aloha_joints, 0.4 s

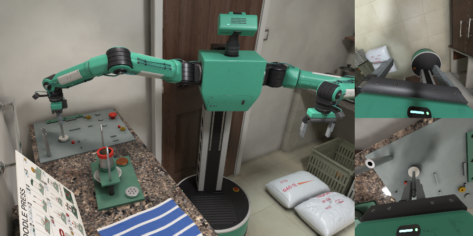R joints 122 46 101 74 56 66 -33, 200 -879 120, -1 0 -100, -97 -23 1, 11. L joints 84 68 -72 126 95 -101 58, 448 316 188, 0 0 -100, 0 -100 0, 110. Torso joints 685. Base. Camera 1448 -392 814, -88 7 -47, 7 100 3
[1.468, 1.190, -1.261, 2.199, 1.667, -1.766, 1.014, 1.00, 2.125, 0.798, 1.767, 1.286, 0.984, 1.146, -0.576, 0.10, 0.685, 0.000, 0.000, 0.000]

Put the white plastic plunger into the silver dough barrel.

[1.467, 1.191, -1.261, 2.199, 1.666, -1.765, 1.013, 1.00, 2.141, 0.785, 1.741, 1.284, 0.978, 1.169, -0.571, 0.00, 0.685, 0.000, 0.000, 0.000]
